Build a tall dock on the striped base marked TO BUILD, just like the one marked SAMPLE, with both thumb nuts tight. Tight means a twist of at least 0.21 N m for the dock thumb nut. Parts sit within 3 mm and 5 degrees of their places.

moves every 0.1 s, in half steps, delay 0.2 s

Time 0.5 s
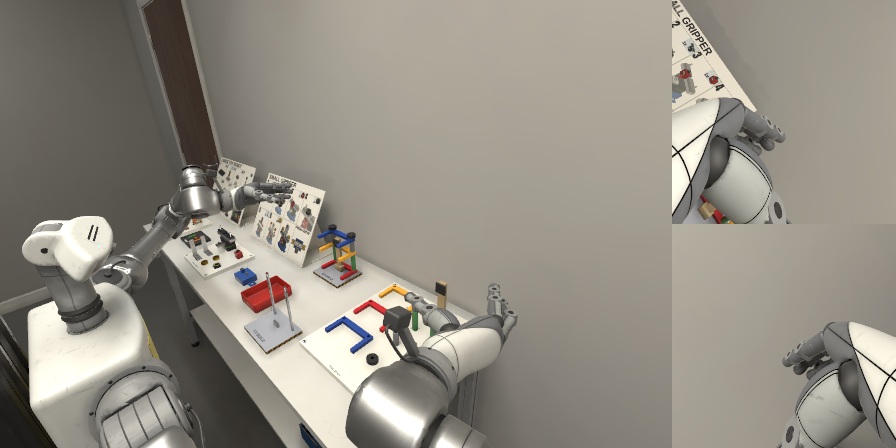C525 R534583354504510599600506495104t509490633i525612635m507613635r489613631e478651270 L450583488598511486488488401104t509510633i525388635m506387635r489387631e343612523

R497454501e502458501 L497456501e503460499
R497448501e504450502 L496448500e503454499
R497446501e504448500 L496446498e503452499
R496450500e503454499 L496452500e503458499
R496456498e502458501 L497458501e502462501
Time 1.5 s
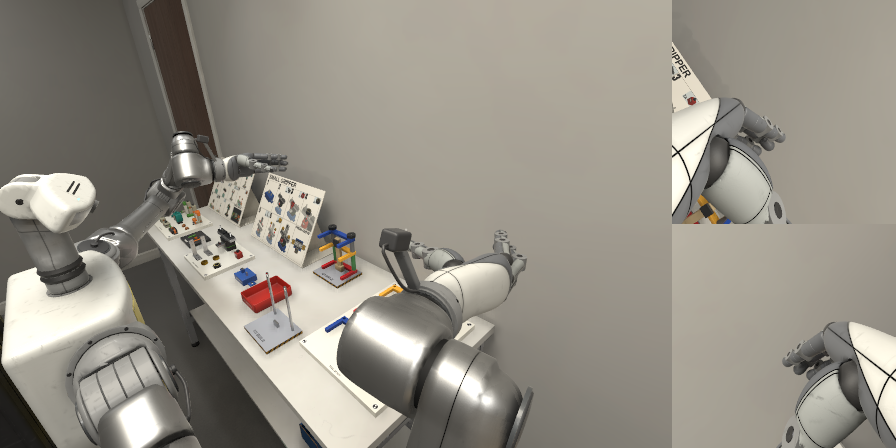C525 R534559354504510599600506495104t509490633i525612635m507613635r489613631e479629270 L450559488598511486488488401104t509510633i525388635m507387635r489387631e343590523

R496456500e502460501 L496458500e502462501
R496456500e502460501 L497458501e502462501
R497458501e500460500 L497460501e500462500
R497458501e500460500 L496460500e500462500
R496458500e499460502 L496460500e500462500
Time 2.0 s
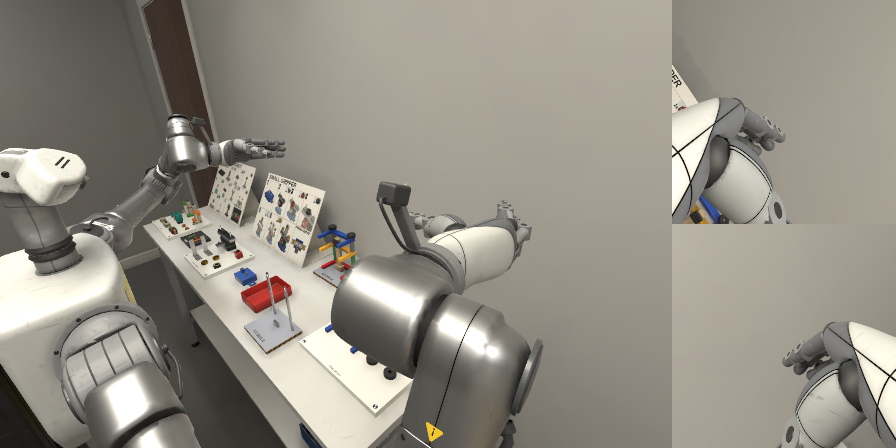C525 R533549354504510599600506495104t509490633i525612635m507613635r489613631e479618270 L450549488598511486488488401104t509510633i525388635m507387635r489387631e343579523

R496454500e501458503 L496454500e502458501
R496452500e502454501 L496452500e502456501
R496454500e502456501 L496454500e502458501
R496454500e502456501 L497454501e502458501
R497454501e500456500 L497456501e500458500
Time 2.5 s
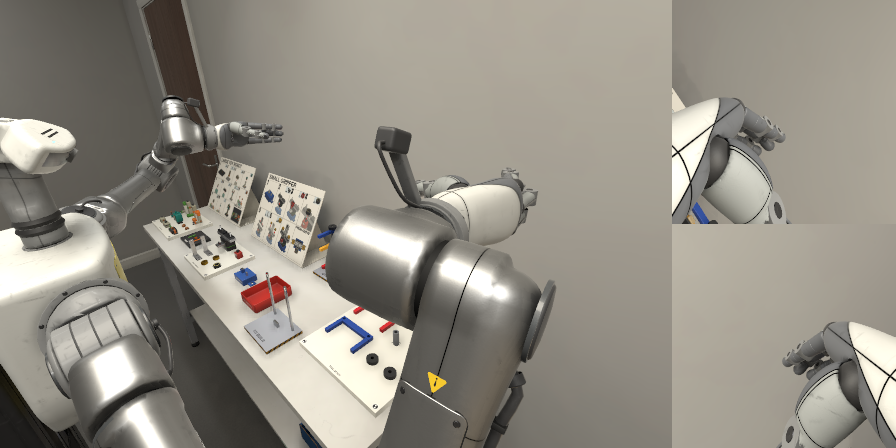C525 R533537354504510599600506495104t509490633i525612635m507613635r489613631e479607270 L450538488598511486488488401104t509510633i525388635m507387635r489387631e343568523

R497454501e500454500 L496456500e500458500
R496454500e502456501 L496454500e500458500
R496456500e502458501 L496456500e502460501
R496456500e502458501 L496458500e502462501
R496456500e502458501 L496458500e502462501
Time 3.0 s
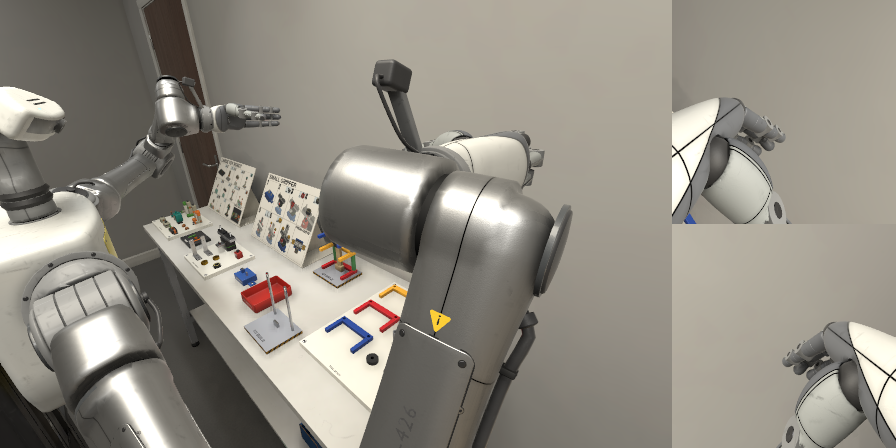C525 R533526354504510599600506495104t509490633i525612635m507613635r489613631e479595270 L450526488598511486488488401104t509510633i525388635m507387635r489387631e343556523

R496456500e502458501 L496458500e502462501
R496456500e502458501 L496458500e500462500
R496458500e502460501 L497460501e500462500
R496462500e502464501 L497462501e500464500
R497464501e502466501 L496464500e502468501
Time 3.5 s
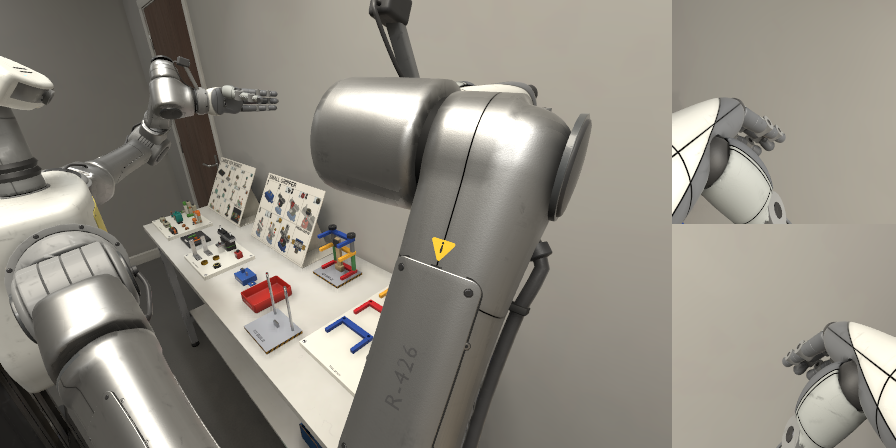C525 R533515354504510599600506495104t509490633i525612635m507613635r489613631e479584270 L450515488598511486488488401104t509510633i525388635m507387635r489387631e343546523

R497464501e499466502 L496466500e502470501
R496458500e499460502 L496460500e502464501
R495456502e499458502 L496456500e500458500
R495460502e499460502 L496460500e497460501
R496468500e497468501 L496468500e497468501
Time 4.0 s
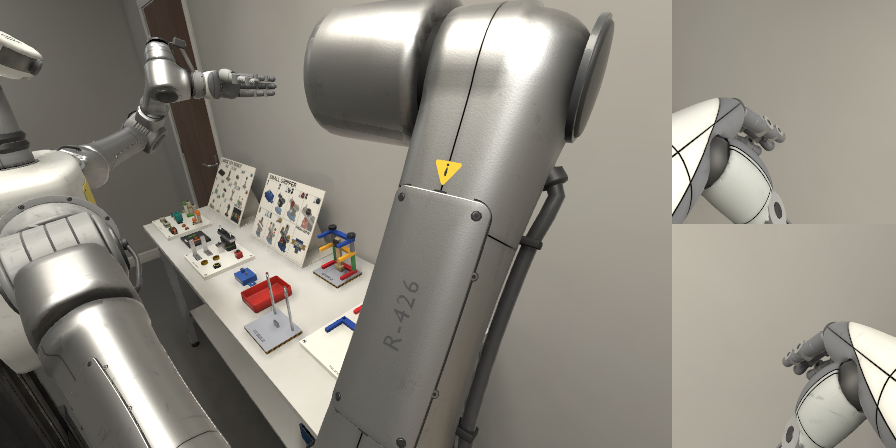C525 R534505354504510599600506495104t509490633i525612635m507613635r489613631e479575270 L450505488598511486488488401104t509510633i525388635m507387635r489387631e343536523

R496474500e499476502 L496476500e500478500
R496482500e502484501 L496482500e501486503
R496490500
hold
hold
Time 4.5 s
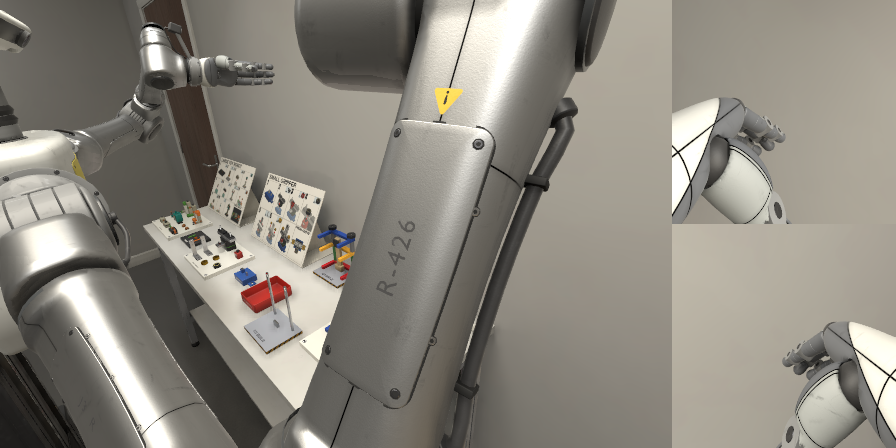C525 R534499354504510599600506495104t509490633i525612635m507613635r489613631e478567270 L450499488598511486488488401104t509510633i525388635m507387635r489387631e343528523

hold
B499500502
B492497513
B482493531
B473490548
B467488558
B466487560
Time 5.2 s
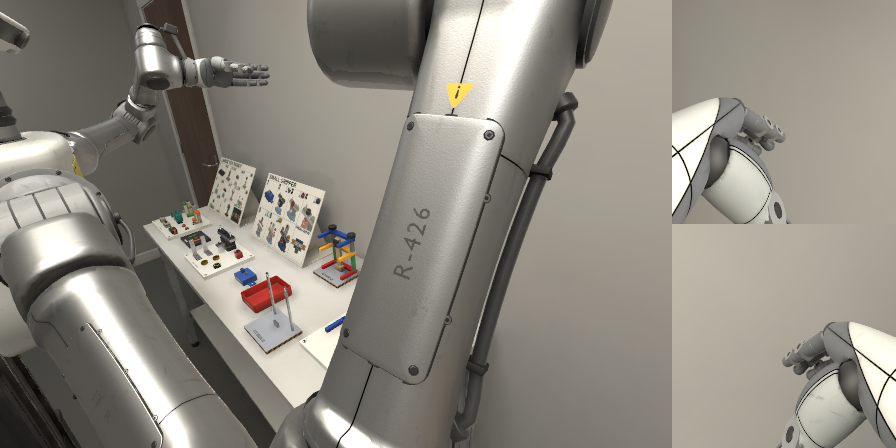C525 R533499359500511599600507499104t509490633i525612635m507613635r489613631e480567271 L444500489599511491492488401104t509510633i525388635m506387635r489387631e334527519

B469488553
B477492540
B488496522
hold
hold
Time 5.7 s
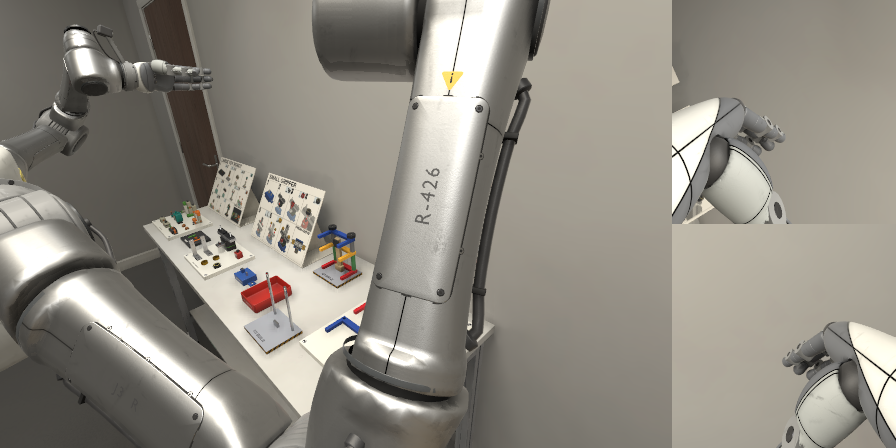C525 R522498375481510598598506518104t509490633i525612635m507613635r489613631e489567281 L410498485599510510511489401104t509510633i525388635m506387635r489387631e299528496

hold
hold
hold
hold
L497498500
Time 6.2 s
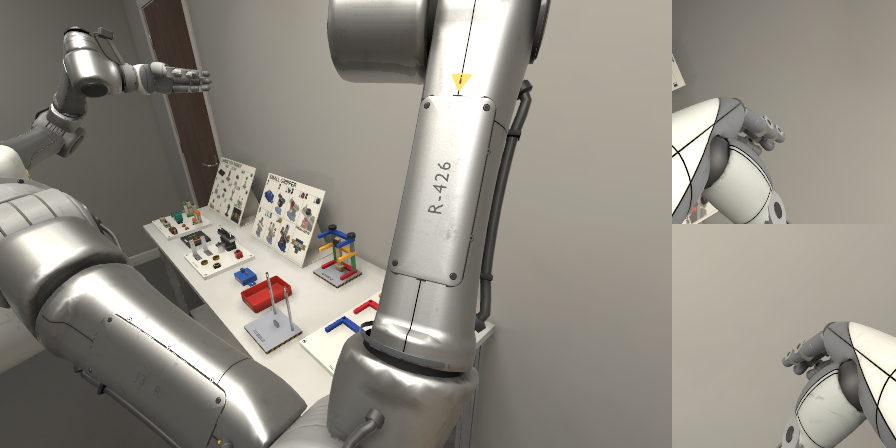C525 R523499378480510597598507519104t509490633i525612635m507613635r489613631e490567282 L410499487599511511512488401104t509510633i525388635m506387635r489387631e297528495

hold
hold
hold
hold
Rr500496501
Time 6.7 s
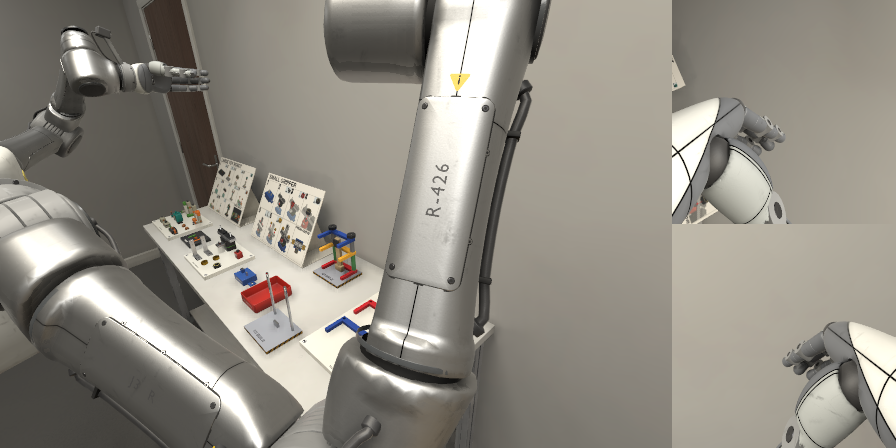C525 R523499377480510597598507519104t509490633i525612635m507613635r489613631e490567282 L410499487599511511512488401104t509510633i525388635m506387635r489387631e297528495

Rr499475498
Ri501500500r499439478
Rr500438450
Rr502463445
hold
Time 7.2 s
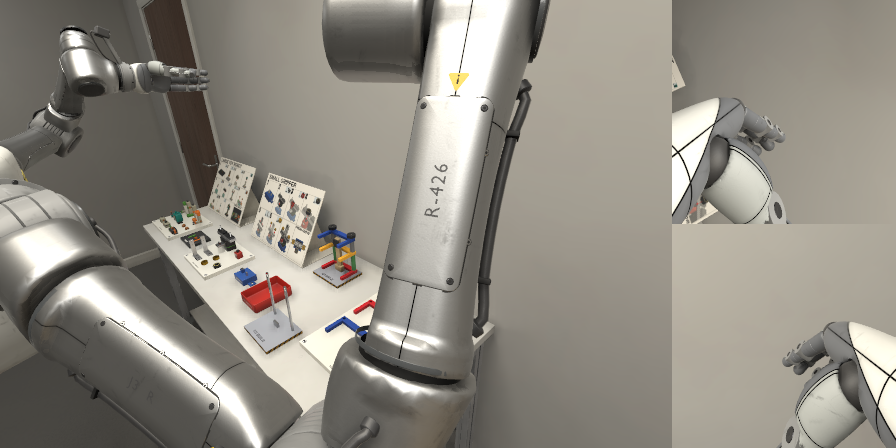C525 R523499377480510597598506519104t509490633i525612635m507613635r487580628e490567282 L409499486599511511512488401104t509510633i525388635m507387635r489387631e297527495

hold
Rr501500496
hold
R493498505503498503500r500500499
R488494513508494510500
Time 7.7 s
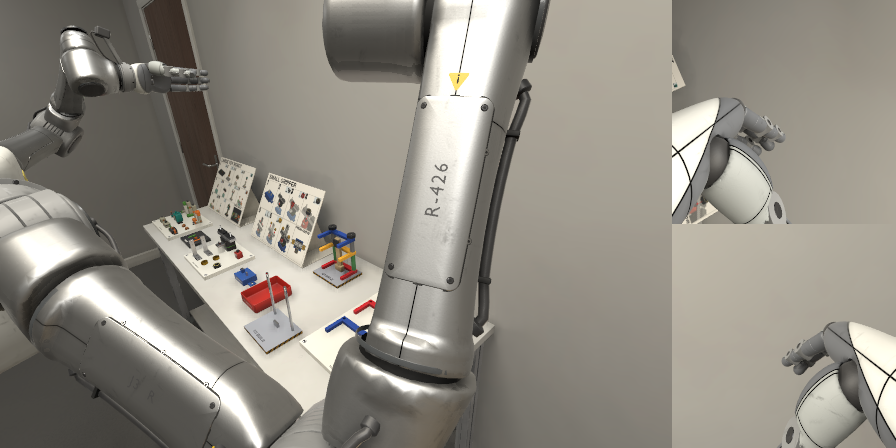C525 R523499377480510597598506519104t509490633i526612635m507613635r489543572e490567282 L409499486599511511512488401104t509510633i525388635m507387635r489387631e297527495

R482490526512490516500e506500508
R474488538518486525500e508498512
R466484547525482536500e509502517
R460480556531476547500e511504523
R458478562534470558500e513506528
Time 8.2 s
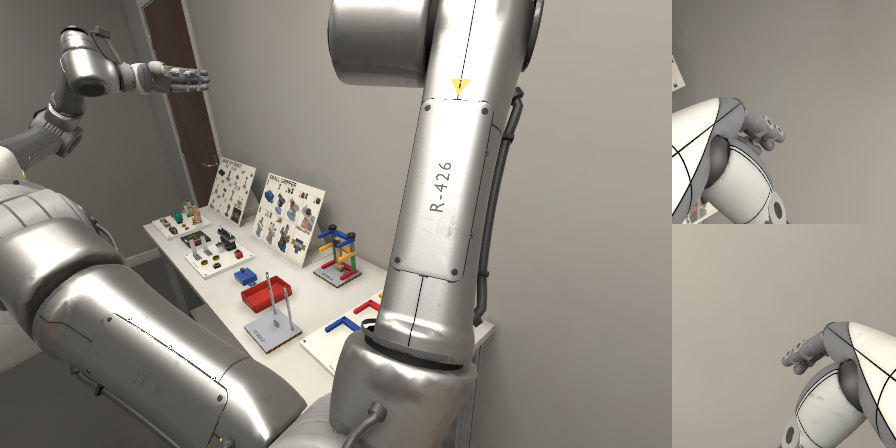C525 R520497382473499596595516527104t509490633i526612635m507613635r489543571e491567284 L409499486599511511512488401104t509510633i525388635m506387635r489387631e297527495

R458478565536466570500e514506532
R460478566537464582500e516506536
R465480568535460593500e518506540
R472486569531458606500e518506543
R483496573526456618500e518502546
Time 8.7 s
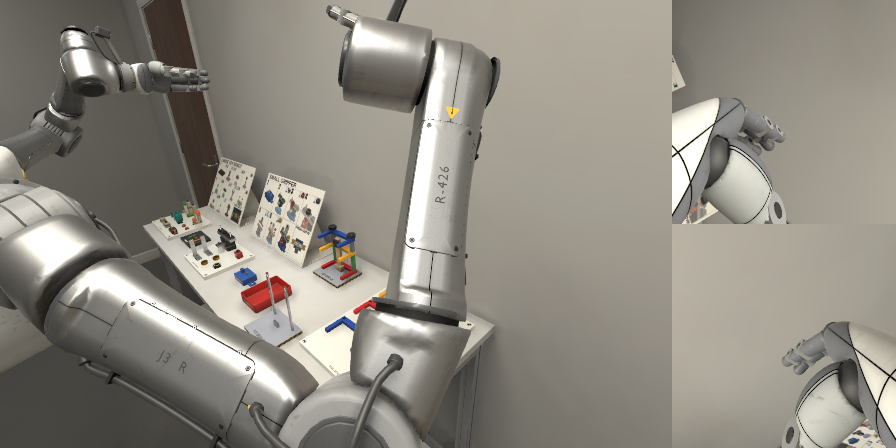C525 R509490398463452580563550559104t509490633i526612635m507613635r489543571e494568291 L409499486599511511512488401104t509510633i525388635m507387635r489387631e297527495

R493508580521454626500e518504549
R504526585516454635500e517502550
R513548593510456641500e515502552
R516570598505458647500e515498552
R515594603501464649500
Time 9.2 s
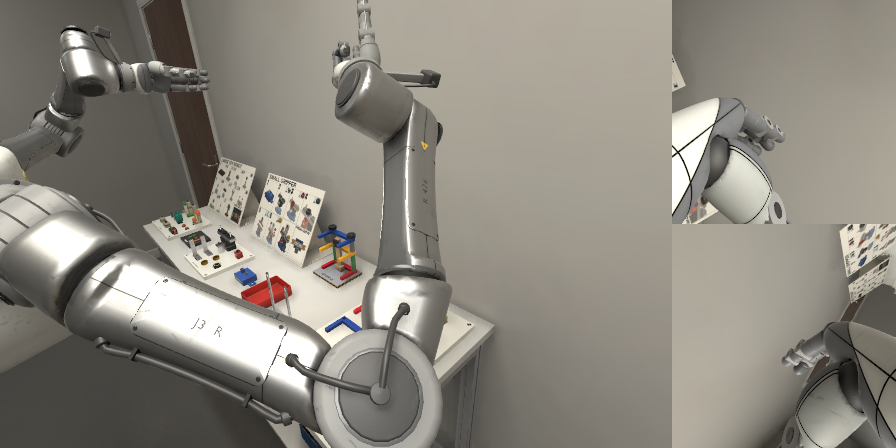C525 R509489418513420559469553579104t509490633i526612635m507613635r489543571e499568302 L409499487599511511512488401104t509510633i525388635m507387635r489387631e297527495

R513618606495470652500
R511640607491478653500
R510660606485488654500e515486562
R507678597479502648500e516478560
R499692579475514639500e515476562
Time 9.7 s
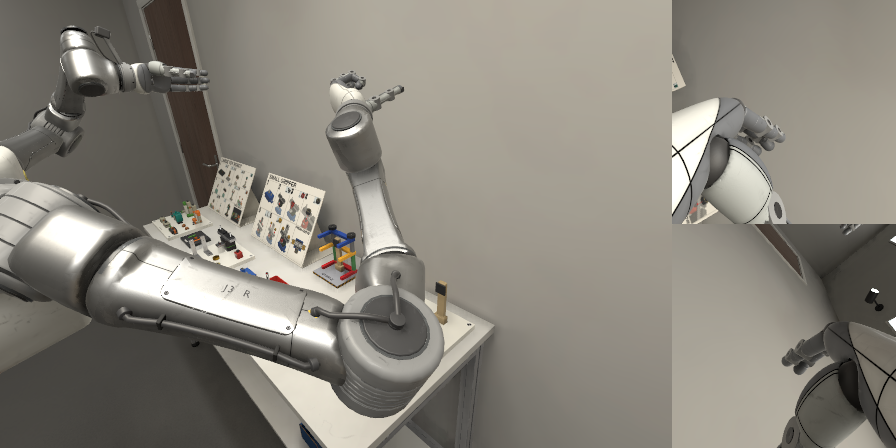C525 R516518446568485572428467561104t509490633i526612635m507613635r489543571e502568316 L409499487599511511512488401104t509510633i525388635m507387635r489387631e297527495

R489700557470526626500e512478559
R480694531465534611500e510474558
R475686507463542595500e510468552
R474672487460546580500e507472552
R477650471461548564500e505474548
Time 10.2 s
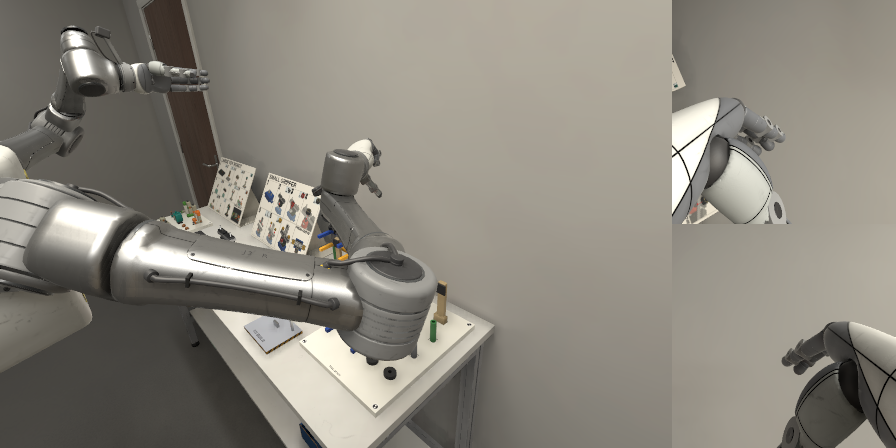C525 R514572465540573555508437578104t509490633i526612635m507613635r489543571e505564331 L409499487599511511512488401104t509510633i525388635m507387635r489387631e297527495

R479628460463546550500e504478541
R485604454468542539500e503478535
R486582455472536528500e502482531
R491560459475528518500e501484525
R493540469482520511500e500490521
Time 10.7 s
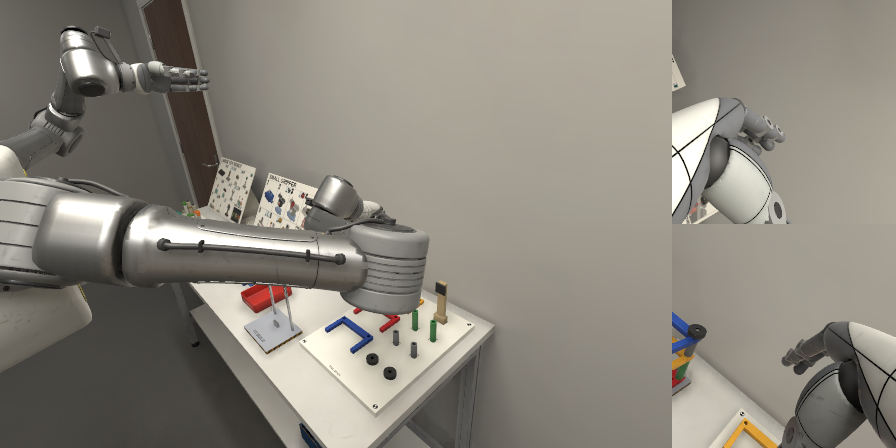C525 R508612456505598518565483574104t509490633i526612635m507613635r489543571e506558340 L409499487599511511512488401104t509510633i525388635m507387635r489387631e297527495

R496524480489512506500e499496516
R497508492496506502500
hold
hold
hold
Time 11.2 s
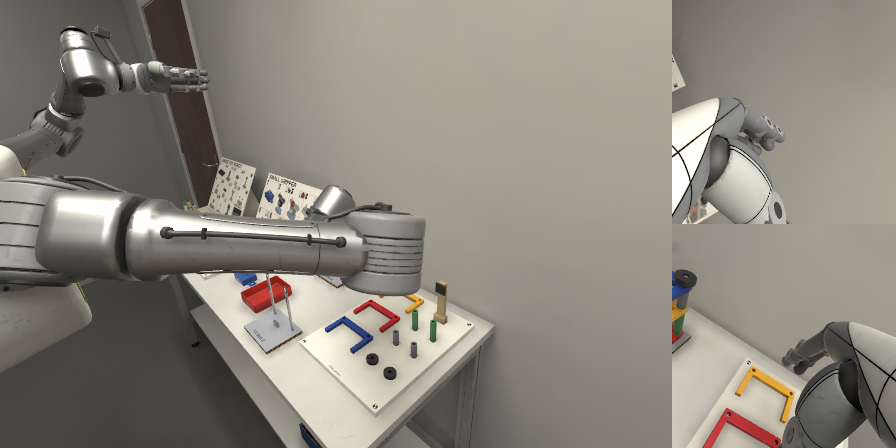C525 R506623449496600504578500563104t509490633i526612635m507613635r489543571e506556344 L409499487599511511512488401104t509510633i525388635m506387635r489387631e297527495

hold
R497498497
R496496496
hold
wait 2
R500502500t501505501i500497501m500497500
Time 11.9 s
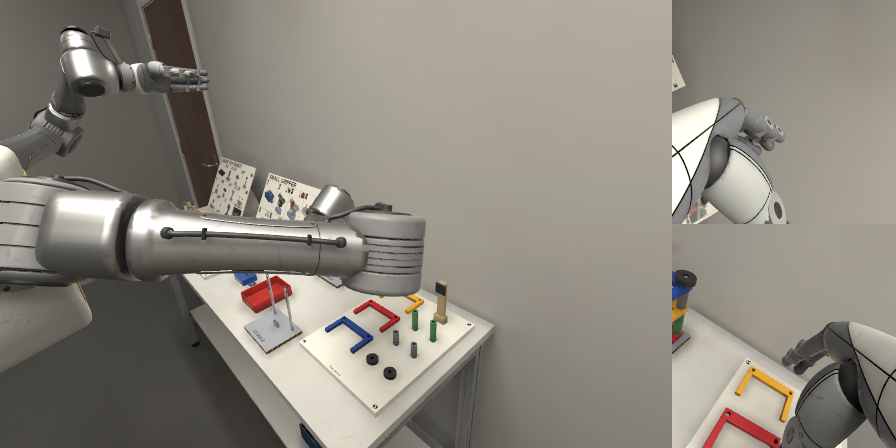C525 R506622449497600504578500563104t509490633i526612635m507613635r489543571e506556343 L409499487599511511512488401104t509510633i525388635m507387635r489387631e297527495

R500508500t501508501i500493501m500494500
R501514501t502510500i500490500m500491500
R501518501t502510500i500490499m500490500
R503522503t502510500i500491499m500489500
R503528503t502510500i500491500m500489500
R504534504500500500500t502510500i500490500m500489500
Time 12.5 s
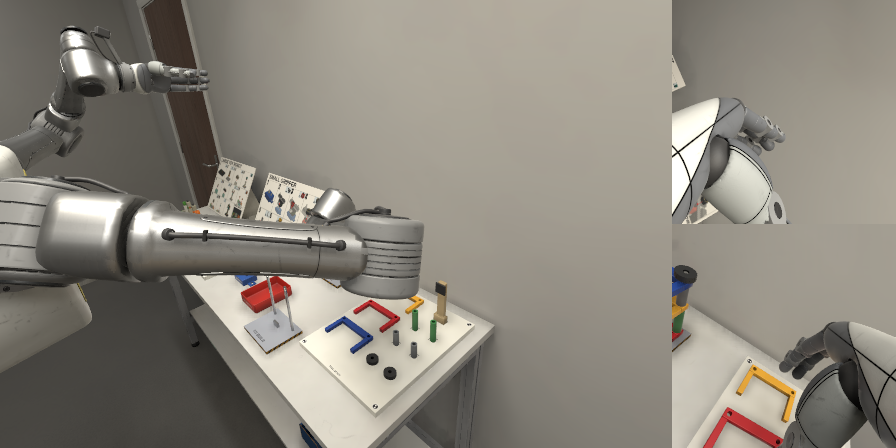C525 R506625450497600504578500563085t511501634i526601635m506603635r489543571e506558344 L409499487599511511512488401104t509510633i525388635m507387635r489387631e297527495

R505538507t502510500i500490500m500489500
R506542508t502510500i500490500m500489500
R505544507t502509500i500490500m500489500e490526518
R505546507t501509500i500489500m500489500e490524520
R505546507500500500500t501509500i500493500m500495500
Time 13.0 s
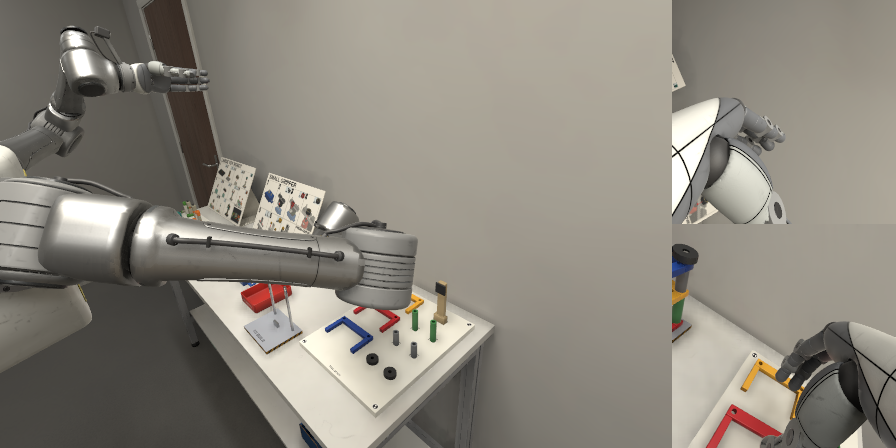C525 R508635451496600504578500563052t513517634i526586635m506586635r489543571e504564346 L409499487599511511512488401104t509510633i525388635m507387635r489387631e297527495

R505546507t500502500i500495500m500495500
R506544505t500502500i500497500m500497500
R506538505t500502500i500498500m500498500
R503532503t501515497i499493499m500493498r500500498
R501528501t500501500i500499500m500499500r501500500
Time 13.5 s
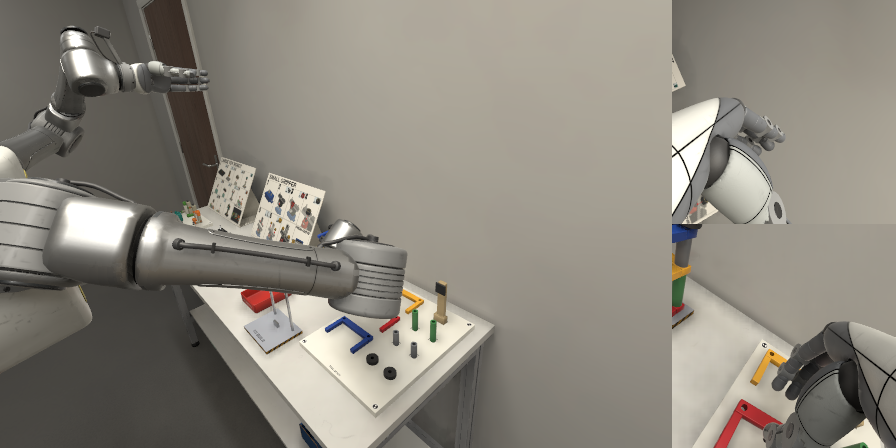C525 R510648454496600503577501563032t515526634i526574635m506574635r489543571e501570350 L409499487599511511512488401104t509510633i525388635m507387635r489387631e297527495

R500524500t500506499i500497499m500496499r500500499
R499518499t499494502i500503501m500503501r500500501
R499514499t499496501
R500508497t499496501
R500504497
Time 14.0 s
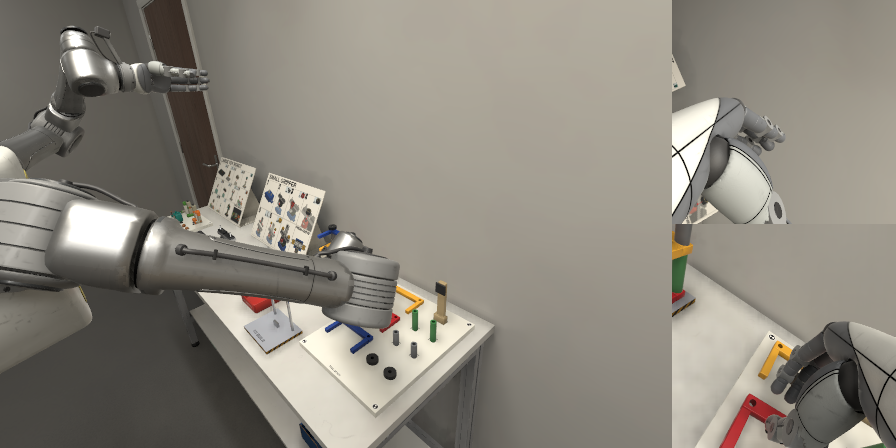C525 R510655455496600504577501563021t516533633i525570635m506570635r489543571e499575352 L409499487599511511512488401104t509510633i525388635m507387635r489387631e297527495

hold
hold
hold
R506500497
R512506495e499498507
R511518497e495504512
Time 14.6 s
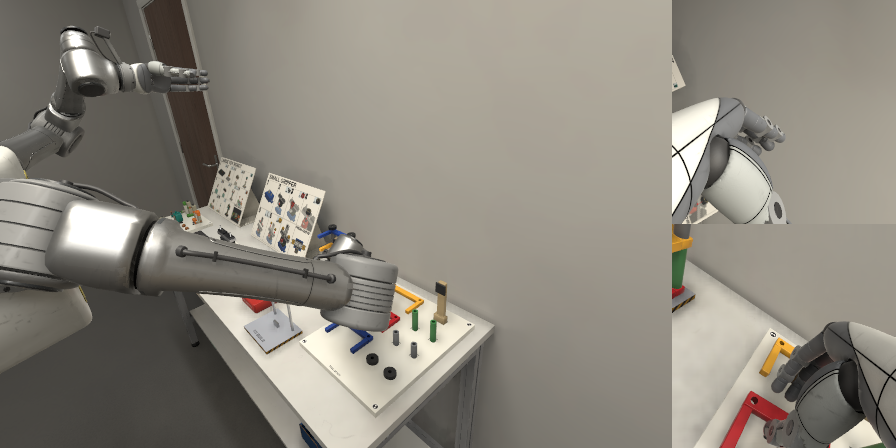C525 R511657455496600504578501563028t515529634i525573636m506573635r489543571e498576352 L409499487599511511512488401104t509510633i525388635m507387635r489387631e297527495

R507526498
R501528499
R500524497
R500514497
R499506499
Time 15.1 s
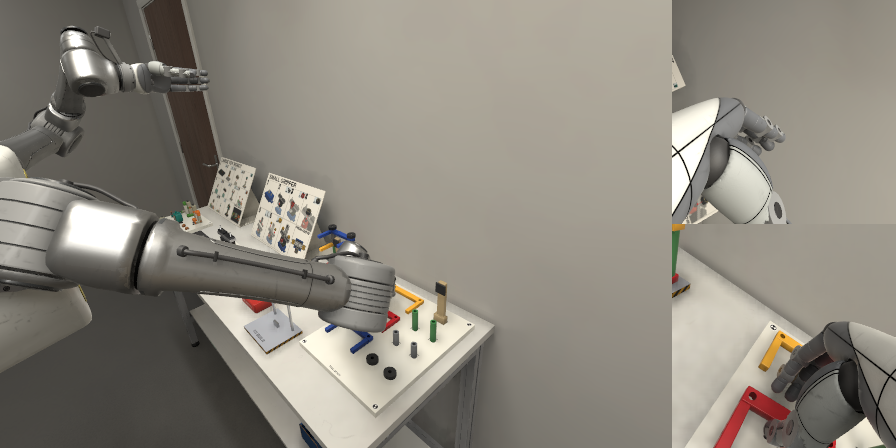C525 R513662454496600504577501563028t515529634i525573636m506573635r489543571e497578353 L409499487599511511512488401104t509510633i525388635m507387635r489387631e297527495

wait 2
Rm501500501
hold
Rt501503500i500497500m501499501
Rt501506500i500494500m500496500
R497500497500502500500i500493500m500495500
Rt501505500i500493500m500495500
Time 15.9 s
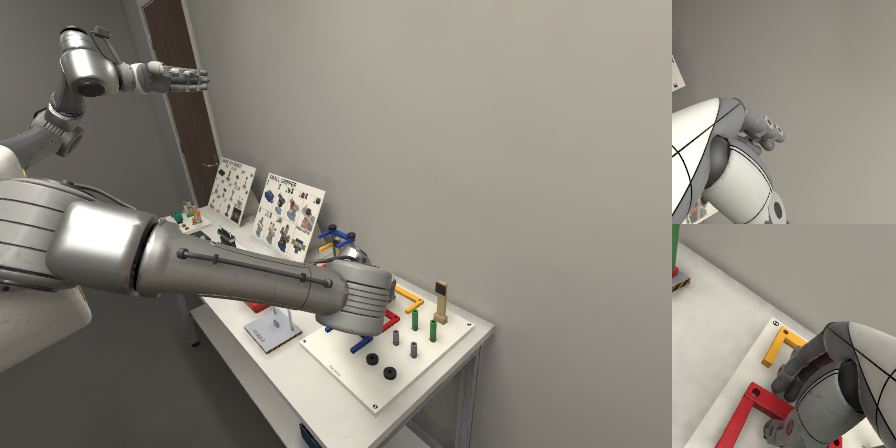C525 R513664454497600504578500563026t515529634i525572636m507572635r489543571e496580353 L409499487599511511512488401104t509510633i525388635m506387635r489387631e297527495

R499500499500498500500t501505500i500493499m500495500
R499500499500498500500t500500499i500498499m500495500
Rt500503499i500497499m500499500
Rt502518494i499491497m499494497r500500498
Rt504533487i497484494m499489494r500500497
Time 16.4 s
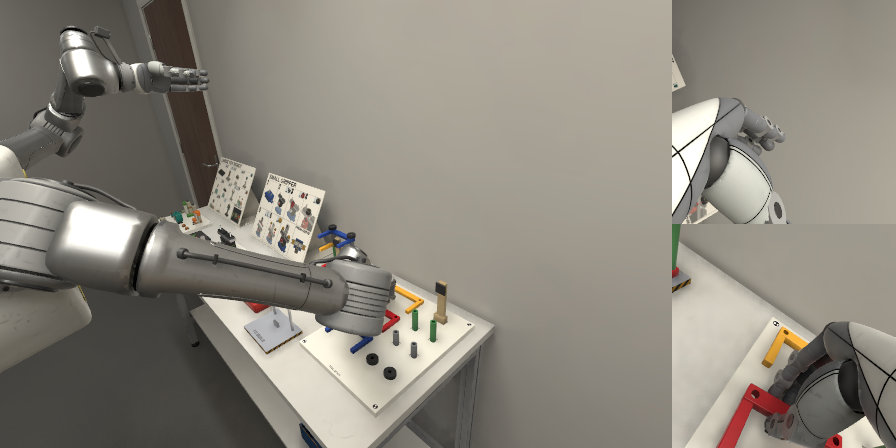C525 R513664454497600504577500563015t516534635i526565636m507565636r489543571e496580353 L409499487599511511512488401104t509510633i525388635m507387635r489387631e297527495

R500498497t505541481i496480492m499483491r500500497
R500494497t505539481r500500497
R500484497t505538482r500500497
R496470499t505537482i496479491r500500497
R480454498t505537482r500500497
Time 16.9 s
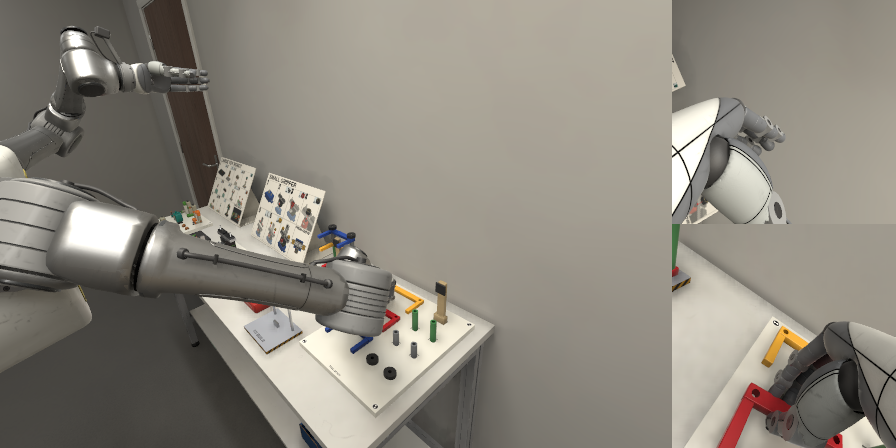C525 R513664454497600504578500563012t516536634i525564636m508565635r489543568e496580353 L409499487599511511512488401104t509510633i525388635m506387635r489387631e297527495

R462446498t505537482r500501497e513474501
R436446499t505537482r500501497
R416448500t504537482
R406452499t504537482r500501498
R404452499t504537482e498496520
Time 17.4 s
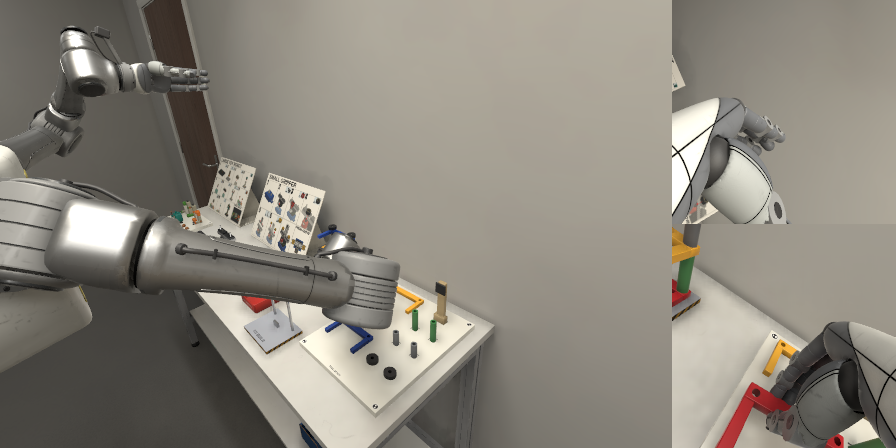C525 R506653454497600504578500563012t516537634i524564636m508564635r489544563e499575351 L409499487599511511512488401104t509510633i525388635m507387635r489387631e297527495

R402454498t504537482r500501499e496496526
R405454498t504537482r500501499e493498532
R405452498t504537482e490500534
R404452499499500501500t504537482e488502540
R404452499t504537482e483506546
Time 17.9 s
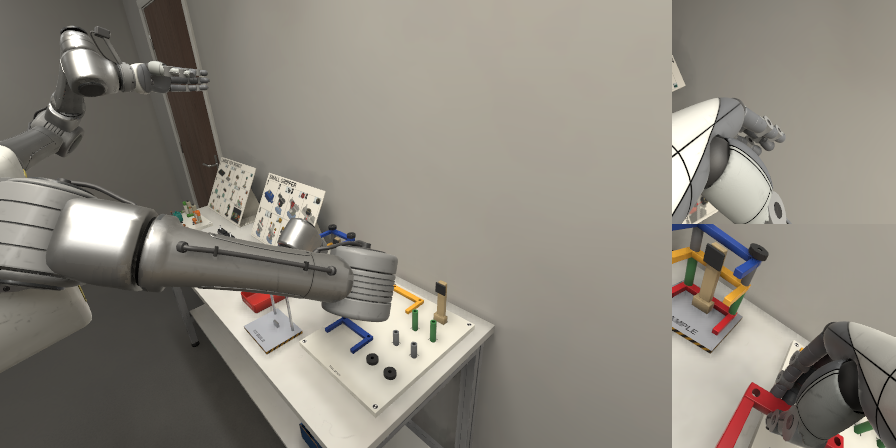C525 R482641454497600504578499563012t516537634i524564636m508564635r489546561e499574354 L409499487599511511512488401104t509510633i525388635m507387635r489387631e297527495

R404452499t504537482e480506552
R405452498t504537482e477506555
R405454498t504537482e473506559
R411458498t504537482e471504560
R421466499t504537482
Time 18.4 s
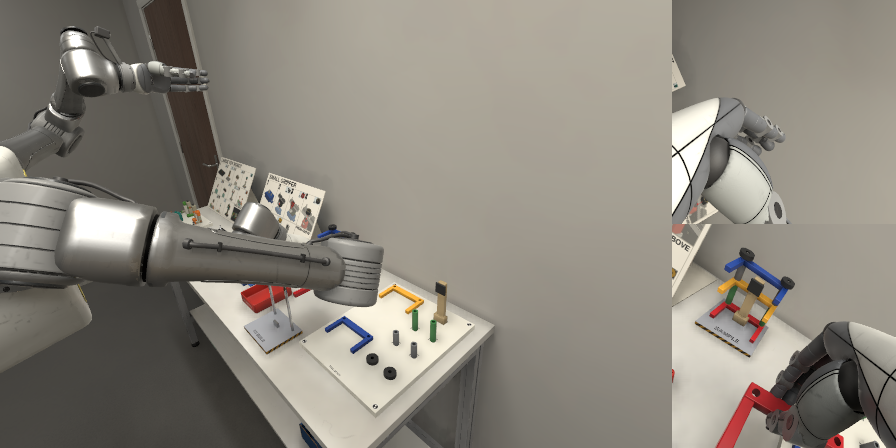C525 R457629454497600504578500563012t516537634i524564636m508564635r489546560e494576365 L409499487599511511512488401104t509510633i525388635m507387635r489387631e297527495

R445490499t504537482m497483491
R470516497t503537482
R490520496t503537482
Rt503537482m500484492
Rt503537482
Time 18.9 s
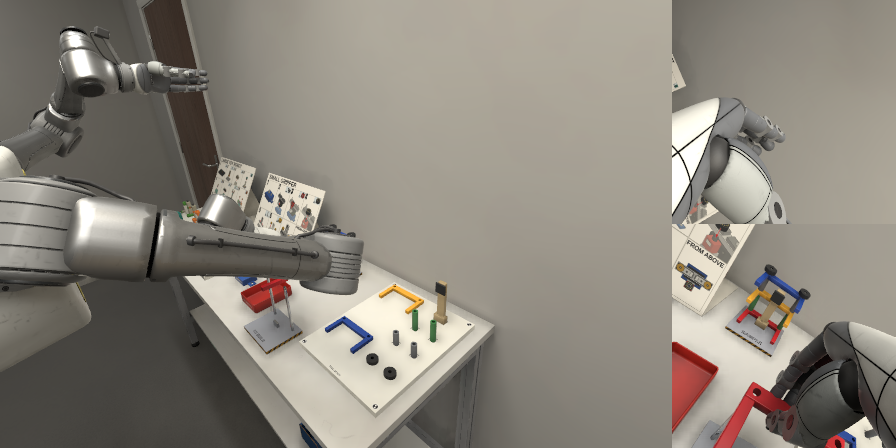C525 R440624454497600504578500563012t516537634i523565636m505564634r489546560e488578375 L409499487599510511512488401104t509510633i525388635m506387635r489387631e297527495

Rt503537482
Rt503537482
Rt502537482
Rt502537482
Rt502537482
R503500497t502537482
Rt501537482
Rt501537482
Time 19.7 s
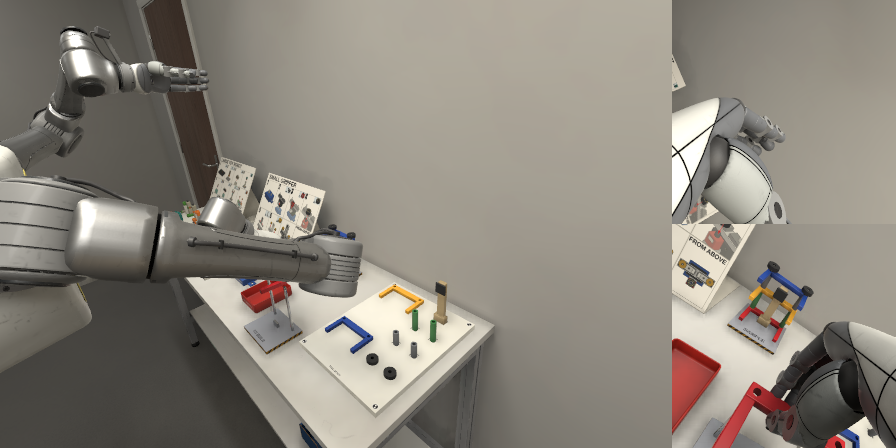C525 R440626454497600504578500563012t516536634i523565636m505564634r489546560e488579375 L409499487599511511512488401104t509510633i525388635m507387635r489387631e297527495

Rt501537482
Rt501537482
R500498497500502500500t500537482
R498500496503498500500t500537482
R497502494507490501500t500537482
R498504493507488501500t500537482
R500504494504494501500t500537483
R500506497t499537483
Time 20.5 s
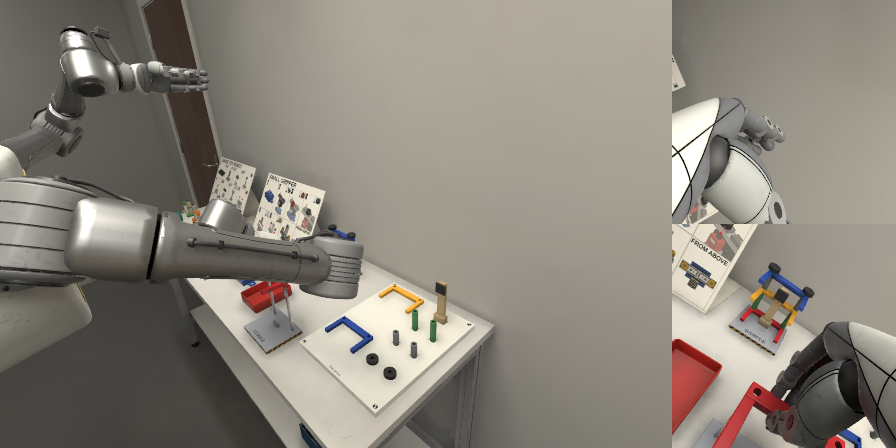C525 R440626453496600506576499565012t516536634i523565636m505564634r489546560e488579374 L409499487599511511512488401104t509510633i525388635m506387635r489387631e297527495

R500508497t499537482
R499508499t499537482
R500506497t499537482
R500506497t498537482
R500506497t498537483
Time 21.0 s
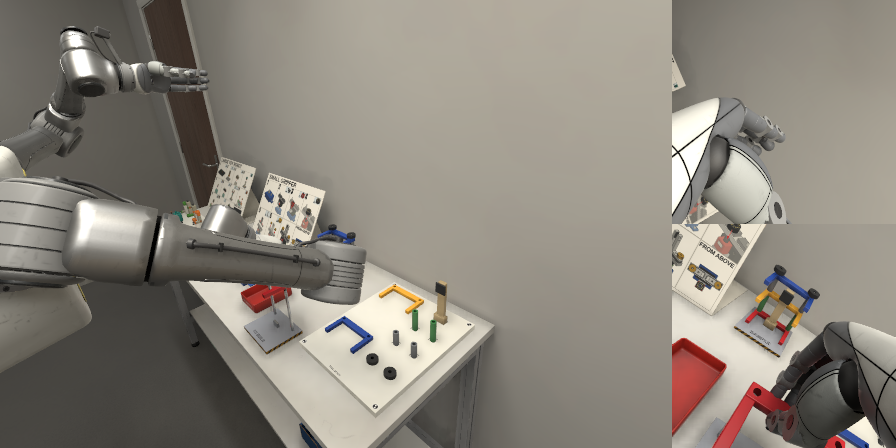C525 R440628453496600507574498567012t516536634i523564636m505564634r489546560e489581372 L409499487599511511512488401104t509510633i525388635m507387635r489387631e297527495

R500508497t498537483i499478491
R500508497t498537483
R500506497t498537482i498479491e501496501
R501502499t498537482i495481492
R500502497t498537482
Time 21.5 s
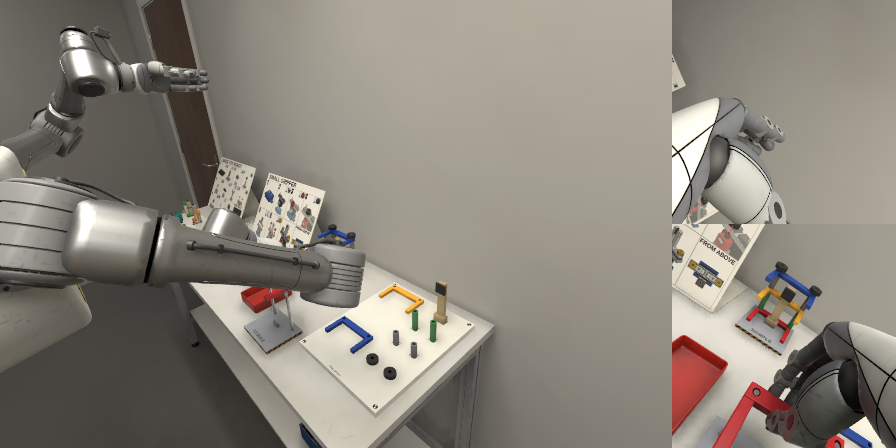C525 R440631453496600507574498567012t516536634i527564636m505564634r489546560e488582371 L409499487599511511512488401104t509510633i525388635m507387635r489387631e297527495

R498502493t498537482m500485493
Rt497537482i497479491
R503500500t497536483i497478491m501484492
Rt497536483
R494498497t497537482i494481492
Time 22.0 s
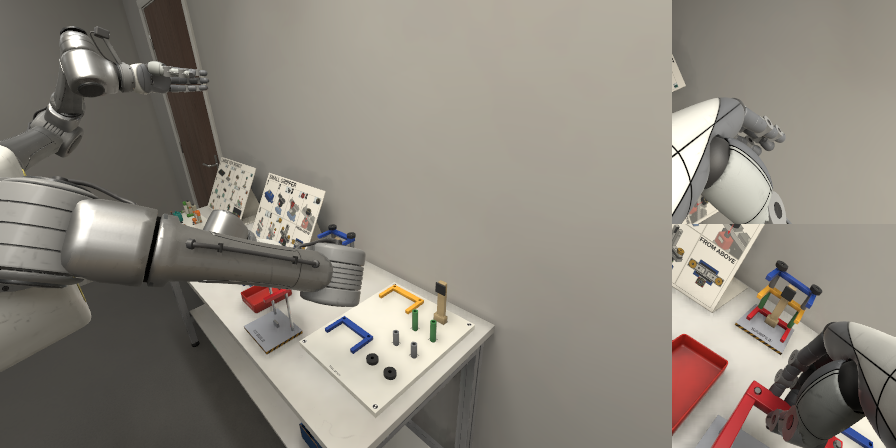C525 R440631453496600508574498567012t516537634i526565636m505564635r489546560e488581371 L409499487599511511512488401104t509510633i525388635m506387635r489387631e297527495

Rt497537482m498485492
R499500501t497537482i495480491
R500502503t497536483i496479491
R499504499t497537483
R498504496t497537483i495480492
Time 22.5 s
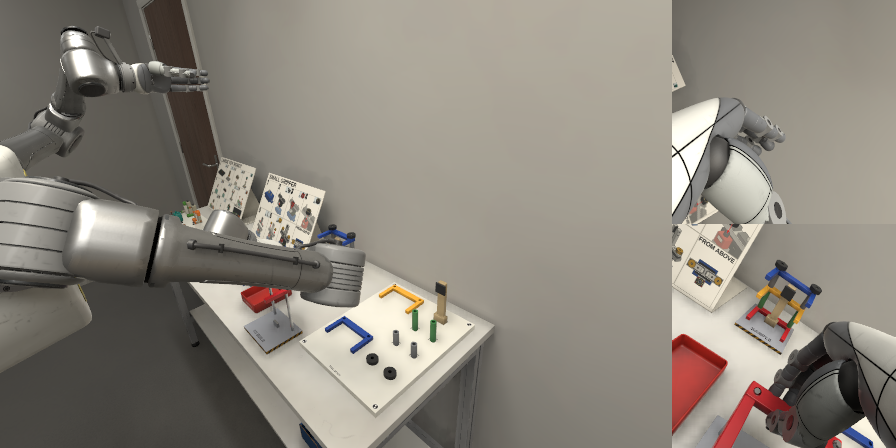C525 R440631453496600507575498567012t516536634i526564636m507564635r489546560e488582371 L409499487599511511512488401104t509510633i525388635m506387635r489387631e297527495

Rt497537483
Rt497537482
Rt497536483i497479491
Rt497536483i497478491
R498506496t497536483i496479491
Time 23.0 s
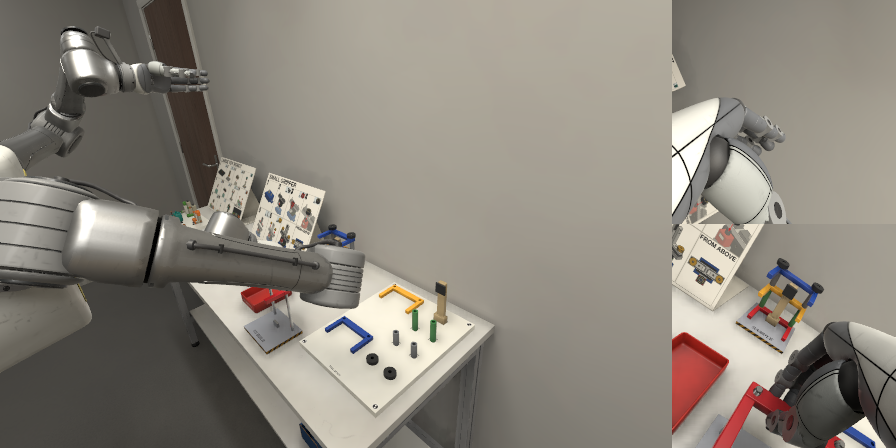C525 R440633453496600507574498567012t516536634i525565636m506564635r489546560e488582371 L409499487599511511512488401104t509510633i525388635m506387635r489387631e297527495

R497518497t497537483
R499536499t497536483
R500554497t497536483i497478491e491520492
R500562497t497536483e490522491
R500566497t497536483e488526489
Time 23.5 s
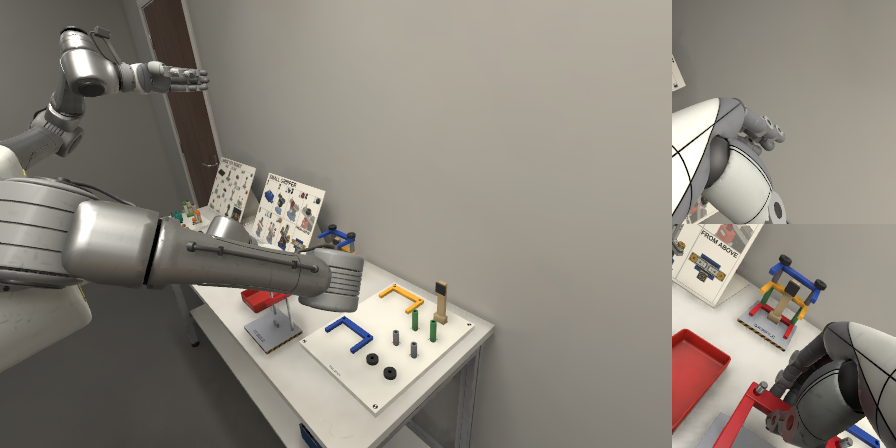C525 R440637453496600507574498567012t516536634i524565636m506564635r489546560e487584370 L409499487599511511512488401104t509510633i525388635m506387635r489387631e297527495

R498568496503498500500t497536483e485528489
R498568496t496536483e484528491
R498564496t496536483e483526492
R498558496t496536483e483524495
R498546496t496536483
